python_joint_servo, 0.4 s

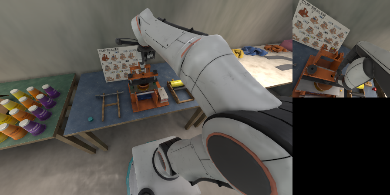R joints -5 -15 108 -33 60 11, 560 12 298, 3 -1 -100, 96 -27 3, 7, tips 22 46 176, 22 85 178, 10 64 89, -14 61 79, -31 60 72. Torso joints 336. Base. Head -15 50. Camera 15 137 658, 62 -17 -77, -26 -97 0
arm.servo_j([-0.085, -0.256, 1.882, -0.570, 1.045, 0.190])
arm.gripper.move(0.007)
arm.move_thumb(0.022, 0.046, 0.176)
arm.move_index(0.022, 0.085, 0.178)
arm.move_middle(0.010, 0.064, 0.089)
arm.move_ring(-0.014, 0.061, 0.079)
arm.move_little(-0.031, 0.060, 0.072)
torso.move(0.336)
base.move(0.000, 0.000, 0.000)
head.move(-0.261, 0.874)

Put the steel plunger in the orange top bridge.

arm.servo_j([-0.071, -0.265, 1.910, -0.537, 1.007, 0.193])
arm.gripper.move(0.000)
arm.move_thumb(0.023, 0.058, 0.173)
arm.move_index(0.024, 0.072, 0.175)
arm.move_ring(-0.015, 0.061, 0.079)
head.move(-0.259, 0.873)
